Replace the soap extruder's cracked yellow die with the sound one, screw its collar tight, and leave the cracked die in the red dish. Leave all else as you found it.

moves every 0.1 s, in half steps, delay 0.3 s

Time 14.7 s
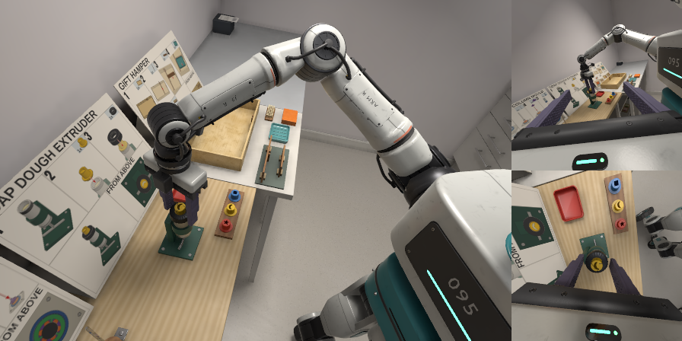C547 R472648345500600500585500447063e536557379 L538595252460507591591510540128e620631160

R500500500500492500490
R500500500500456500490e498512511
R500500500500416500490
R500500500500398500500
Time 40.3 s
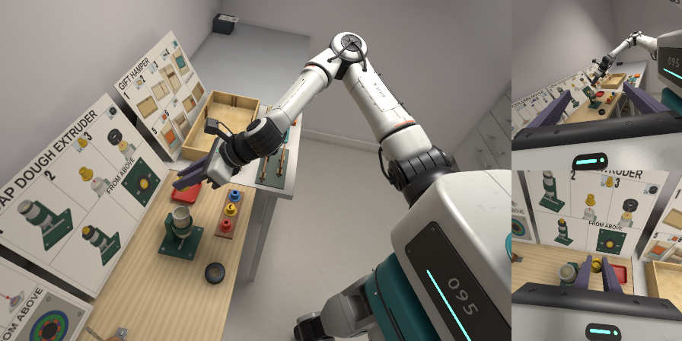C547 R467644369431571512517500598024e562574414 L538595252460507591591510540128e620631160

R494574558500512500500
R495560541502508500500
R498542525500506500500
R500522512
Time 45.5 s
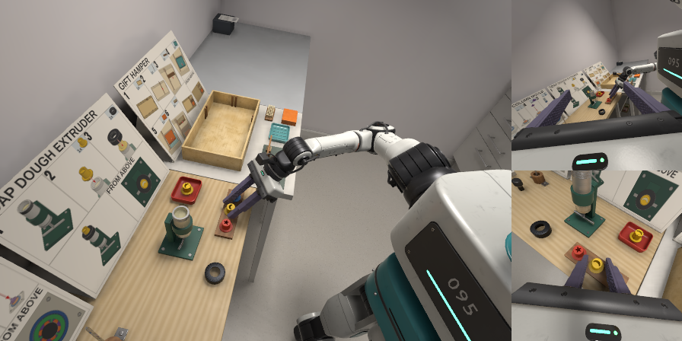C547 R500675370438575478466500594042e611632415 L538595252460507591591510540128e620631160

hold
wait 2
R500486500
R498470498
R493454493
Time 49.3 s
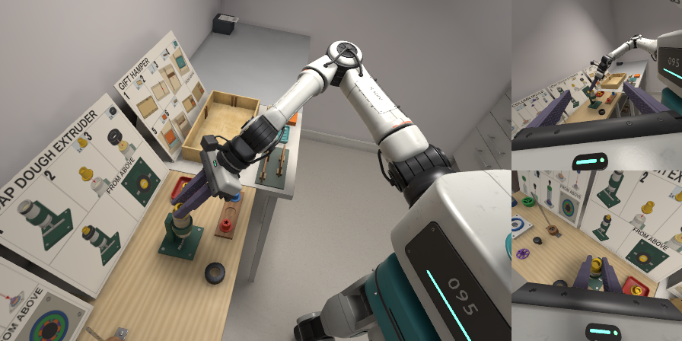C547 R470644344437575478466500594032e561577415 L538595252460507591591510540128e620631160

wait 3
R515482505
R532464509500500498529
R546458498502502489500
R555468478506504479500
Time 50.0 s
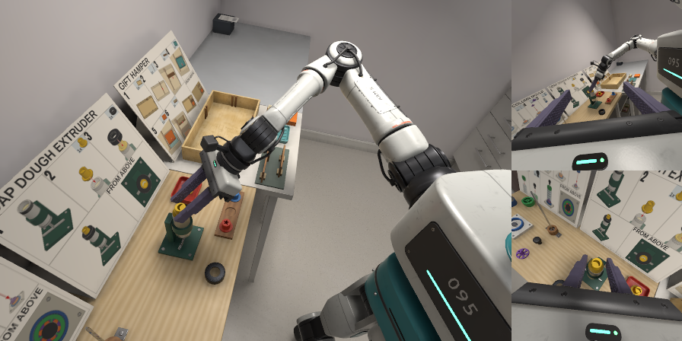C547 R471642345438575478466500594046e562578415 L538595252460507591591510540128e620631160

R557492452509504470500
R555520434510506466500
R547546433510506464500
R540564438510504464500e425456418
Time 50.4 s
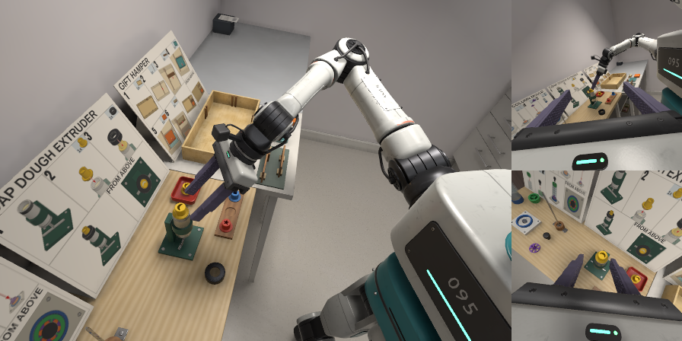C547 R483636340448583482469501595075e562570413 L538595252460507591591510540128e620631160

R532578450510504464500e423482420
R526586463510506466500e428500425
R520590474508506466500e433520432
R515588483509504468500e439534442
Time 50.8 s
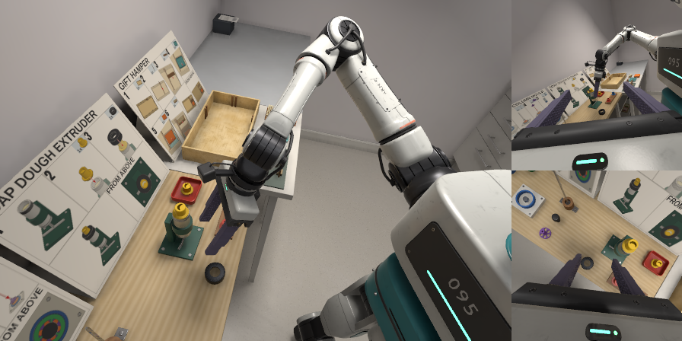C547 R492649327471595491473501596075e546559395 L538595252459507591591510540128e620631160

R511572492506504475500
R508552499505502481500
R504530501502500489500
R500514500501500496500
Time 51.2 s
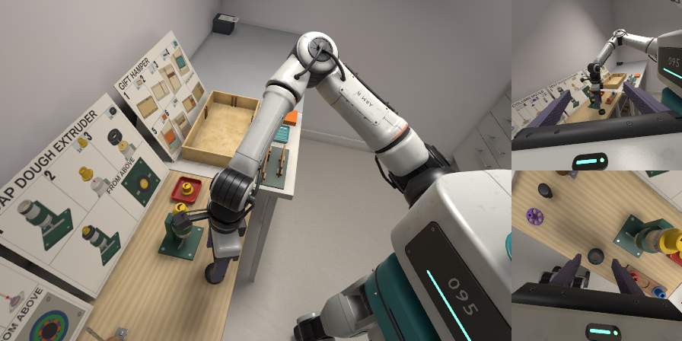C547 R495667323494600499477500597075e533565382 L538595252459507591591510540128e620631160

R500504500
hold
hold
hold
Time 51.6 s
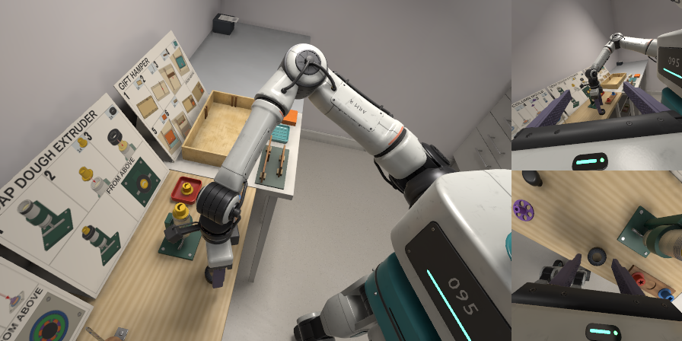C547 R496672323500600500477500597075e530567379 L538595252460507591591510540128e620631160

R498518500
R498536500
R500542502
R500536502
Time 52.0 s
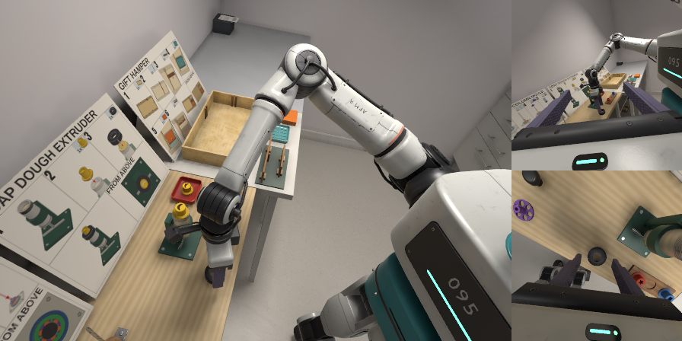C547 R496673323500600500477500597075e530568379 L538595252460507591591510540128e620631160

R500524500
R500512500
hold
hold
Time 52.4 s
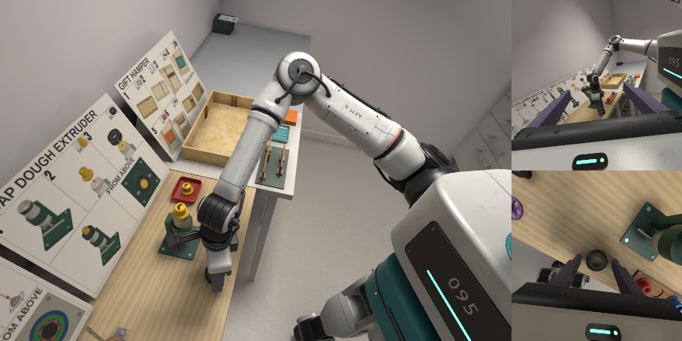C547 R496681323500600500477500597075e528571377 L538595252460507591591510540128e620631160

R500500500500500500460
R500500500500500500460
R500500500500500500460
hold
R500500500500500500460
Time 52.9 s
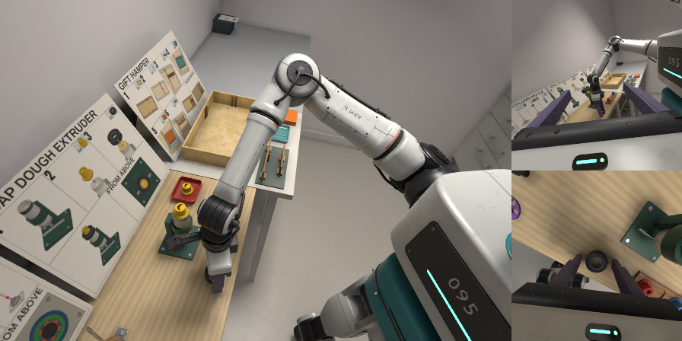C547 R496681323500600500477500597074e528571377 L538595252460507591591510540128e620631160

R500500500500500500490
R500500498500500500490
R500500498500500500490
R500500500
hold
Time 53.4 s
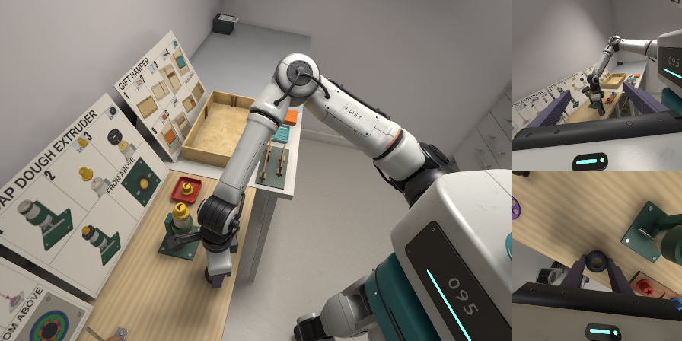C547 R496681323500600500477500597050e528571377 L538595252460507591591510540128e620631160

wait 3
R498476500500494500500
R498448502500488500500
R495422505500478500500e523476524
R491406508500468498500e525476528
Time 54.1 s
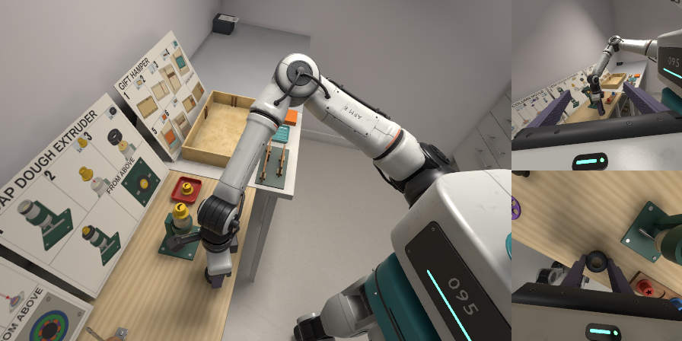C547 R496679323500600500476500597050e528570377 L538595252460507591591510540128e620631160

R488400512500462498500e526472524
R485400517502462500500e524474520
R479402522502464500500
R474404525500464500500
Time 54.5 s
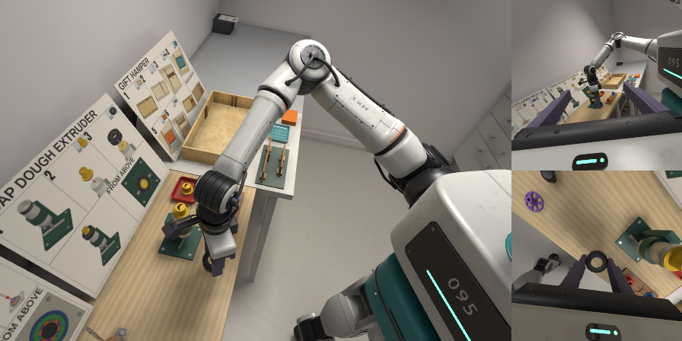C547 R494660325500600499455501589050e534564383 L538595252460507591591510540128e620631160

R467408530500462500500
R460416537502462500500
R451440545502464500500
R444472552502466500500
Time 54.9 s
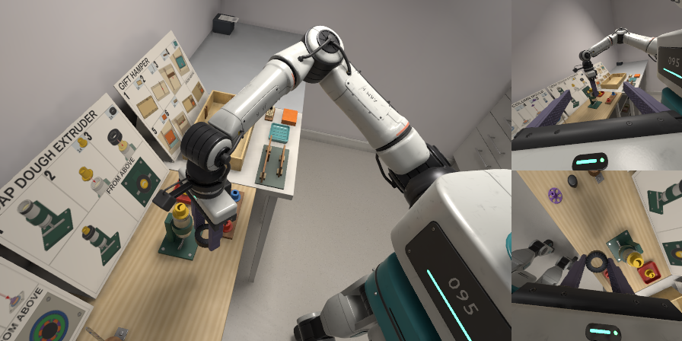C547 R488639330500600499432500573050e538560386 L538595252460507591591510540128e620631160

R444512552500468500500e484528503
R453540543500470500500e483536505
R471540529502478502500
R484524515502488502500
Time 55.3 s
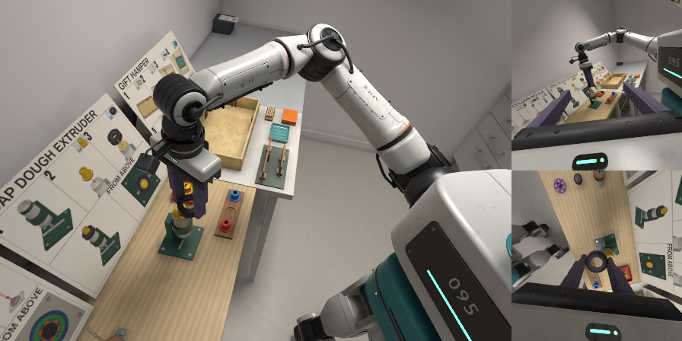C547 R477632341501600499415501553050e537562386 L538595252460507591591510540128e620631160

R495512505500494502500
R496506501
hold
R500500500
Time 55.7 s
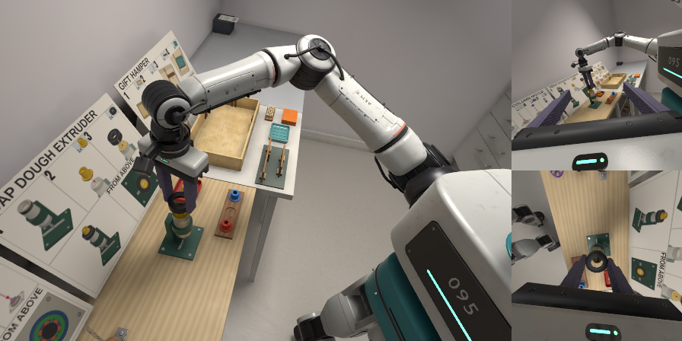C547 R473638345500600500410500543050e535566386 L538595252460507591591510540128e620631160

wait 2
R500518502
R500534502
R500538500
R500532500
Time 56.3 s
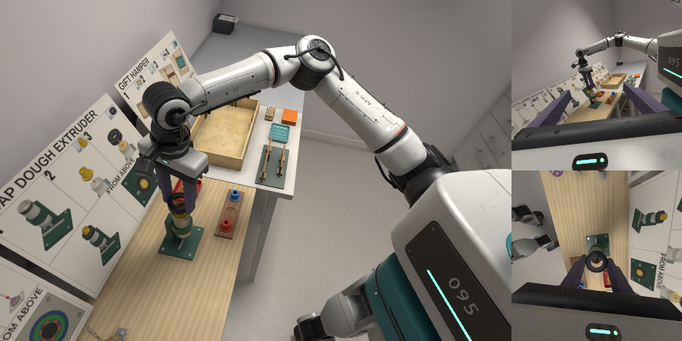C547 R472639345500600500410500543050e535566387 L538595252460507591591510540128e620631160

R500522500
R500514500
hold
hold
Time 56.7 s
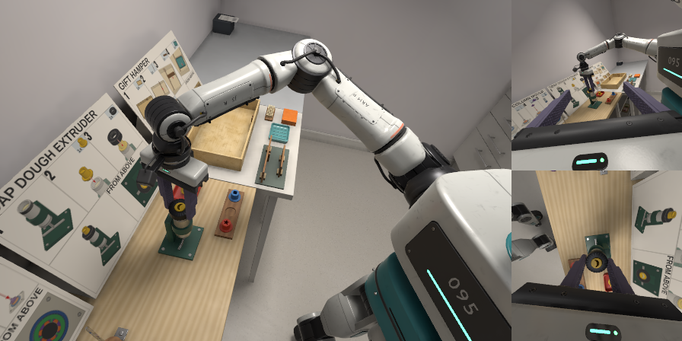C547 R472646345500600500410500543051e534568387 L538595252460507591591510540128e620631160

hold
R500502500500546500500
R500502500500590500500e501494496
R500502500500606500500
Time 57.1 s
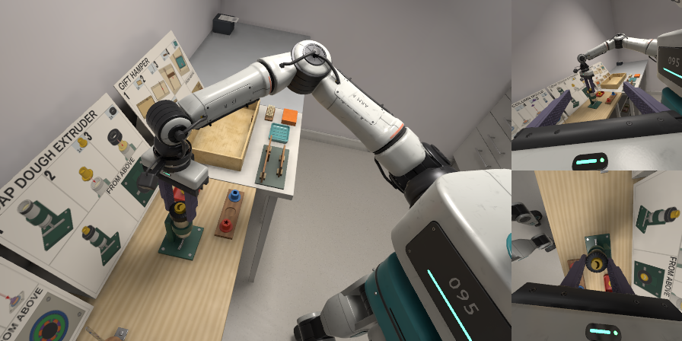C547 R472647345500600500410500543050e534569387 L538595252460507591591510540128e620631160

R500502500500608500500
R500502500500610500500e501488494
R498502500500610500500
R498502500498608500500
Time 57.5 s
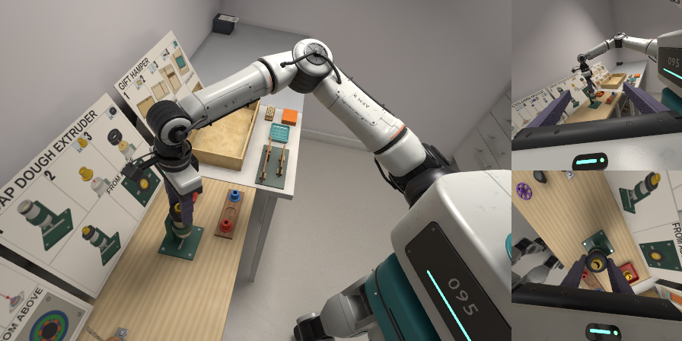C547 R472647345500600500453500588050e535566386 L538595252460507591591510540128e620631160

R498502500498608500500
R498502500500608500500e502486489
R500504500500608500500
R500504500498610500500
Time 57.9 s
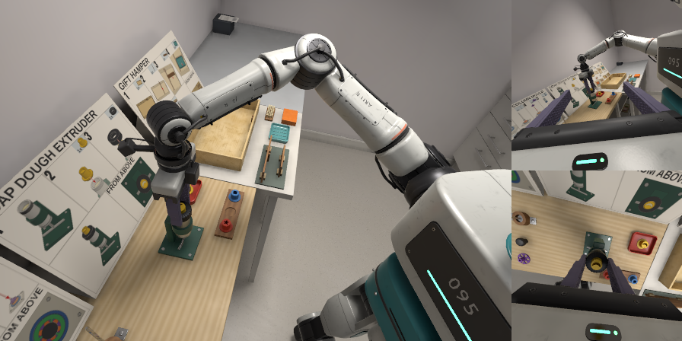C547 R472647345500600500532500595050e535563383 L538595252460507591591510540128e620631160

R500504500498610500500e502494498
R500502500500608500500e498502500
R500502500500608500500
R500502500500608500500e500500500
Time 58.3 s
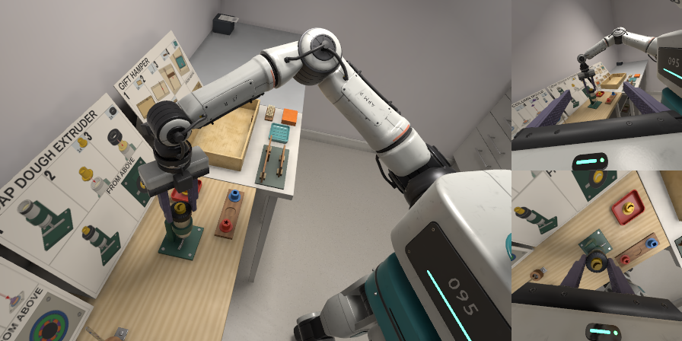C547 R472648345500600500591500541050e535560381 L538595252460507591591510540128e620631160

R500502500500602500500
R500502500500564500500
R500502500500522500500
hold
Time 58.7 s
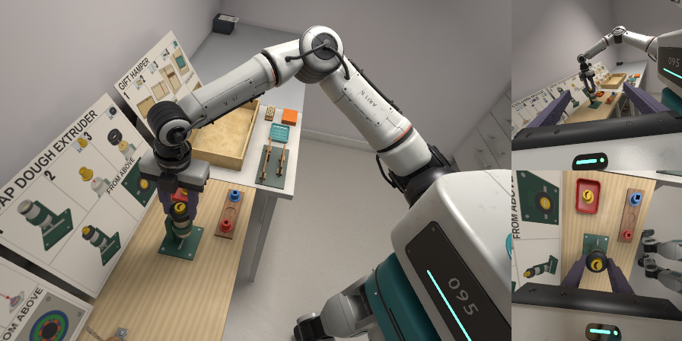C547 R472648345500600500593500462050e536559381 L538595252460507591591510540128e620631160

hold
R500502500500500500513
hold
hold
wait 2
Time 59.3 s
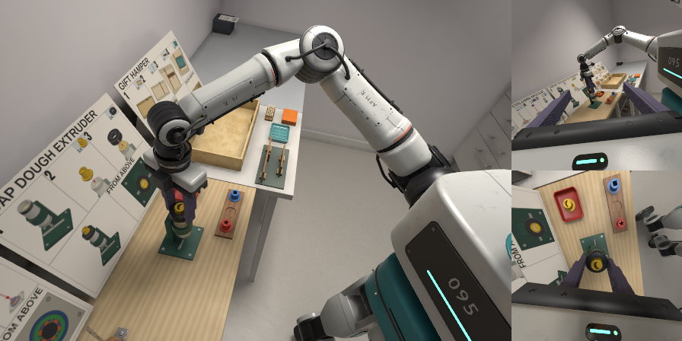C547 R472648345500600500584500445050e536559380 L538595252460507591591510540128e620631160

R500500500
R500500500500474500500
R500498500500432500500
R500498500500402500500e497520517
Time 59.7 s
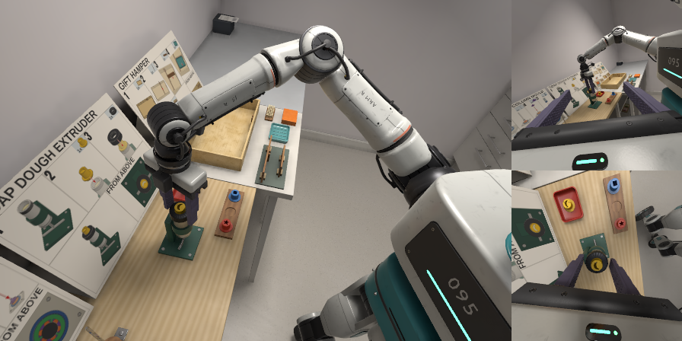C547 R472648345500600500584500445063e536559380 L538595252460507591591510540128e620631160

R500498500500392500500
R498500500500392500500
R498500500500392500500e498518513
R500500500500392500500
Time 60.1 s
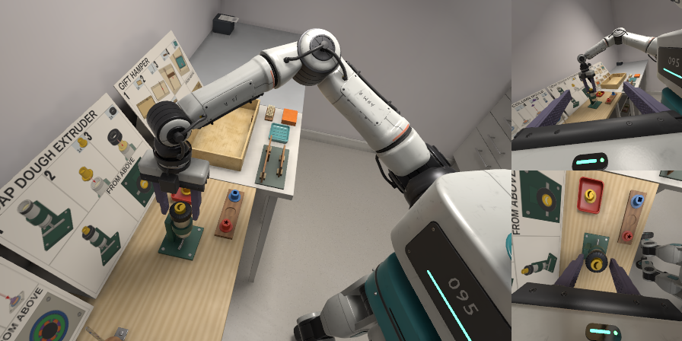C547 R472648345500600500600500506063e535562383 L538595252460507591591510540128e620631160

R500500502500392502500
R500500500500392502500e500516510
R500500500500392500500
R500500500500392500500
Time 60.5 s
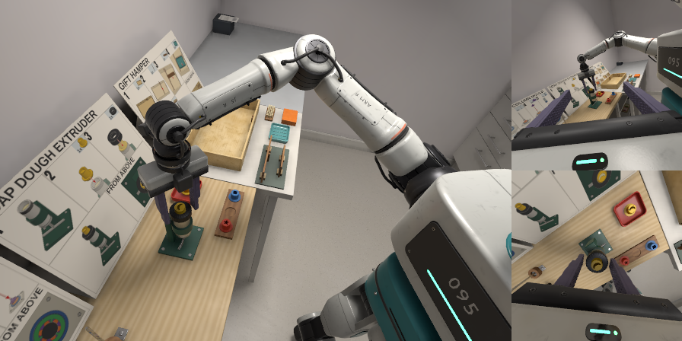C547 R472648345500600500564500577063e535565385 L538595252460507591591510540128e620631160

R500500500500392500500e497514509
R500500500500390500500
R500500500500392500500
R500500500500392500500
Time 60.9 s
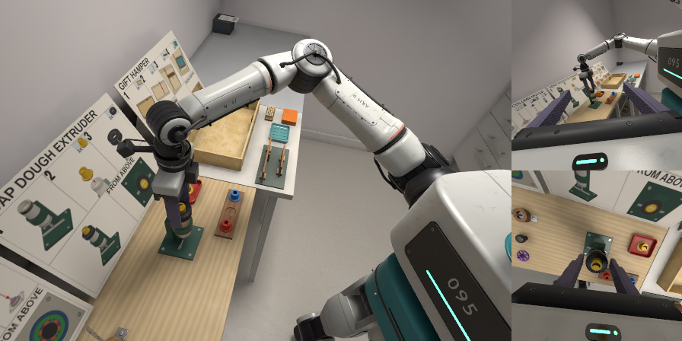C547 R472648345500600500488500599063e534568387 L538595252460507591591510540128e620631160

R500500500500392500500
R500500500500392500500
R500500500500392500500e501492496
R500502500500392500500
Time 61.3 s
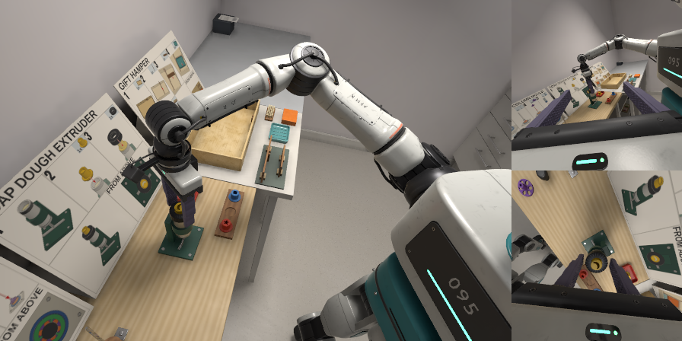C547 R472648345500600500419500559063e534570387 L538595252460507591591510540128e620631160

R500500498500390500500
R500500500500390500500e500498498
R500500500500392500500
R500498500500392500500
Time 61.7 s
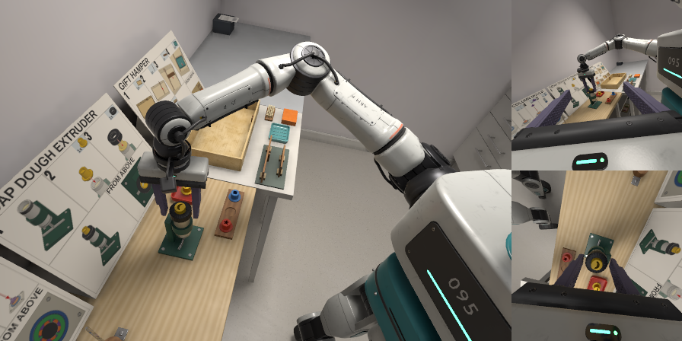C547 R472648345500600500402500481063e534570387 L538595252460507591591510540128e620631160

R500500500500392500500
R500500502500392500500e502496500
R500500500500392500500
R500500498500404500500
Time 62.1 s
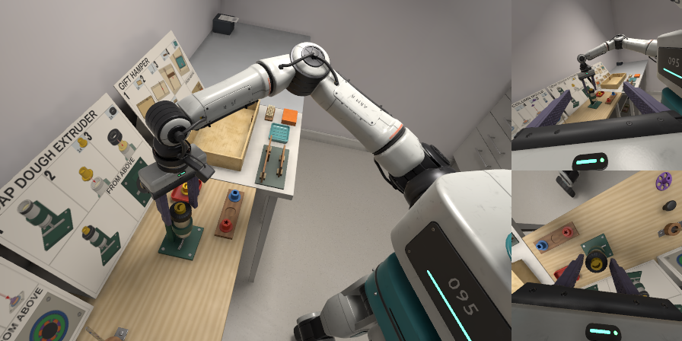C547 R472648345500600500446500416063e534570387 L538595252460507591591510540128e620631160

R500500500500426500500
R500500502500454502500
R500500500500480500500
hold
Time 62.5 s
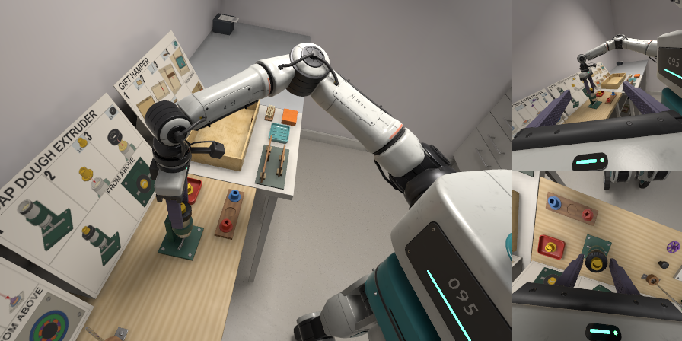C547 R472648345500600500513500401063e534570387 L538595252460507591591510540128e620631160

hold
R500500500500500500460
R500500500500500502460
R500500500500500502460
